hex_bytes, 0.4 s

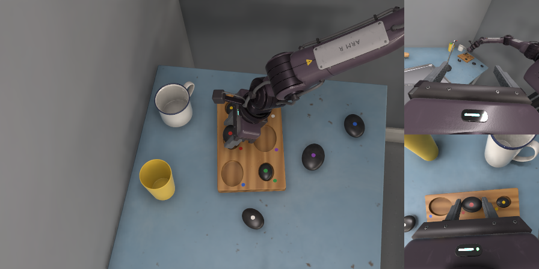R -69 1144 555, -45 89 1, 1 -1 100, 49. L 241 869 -178, -39 7 92, 85 -35 39, 110. Camera 1196, -11 89 43, 99 12 0

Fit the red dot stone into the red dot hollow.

7F47FA82481B7FE7CD9A38007FF800800800800000
